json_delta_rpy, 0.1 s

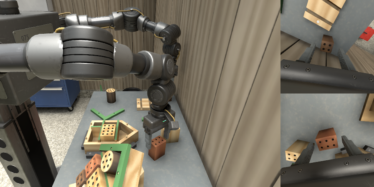R 604 -123 928, 0 0 -100, -72 -69 0, 79. L 648 307 959, 0 0 -100, -41 91 0, 63. Base. Camera 590 -610 1392, -10 87 -48, 99 12 1

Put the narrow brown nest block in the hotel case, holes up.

{"right": {"position": {"x": 0.1, "y": 0.0, "z": -1.1}, "rotation": {"roll": 0.0, "pitch": 0.1, "yaw": 0.0}, "grip": 0.35}}
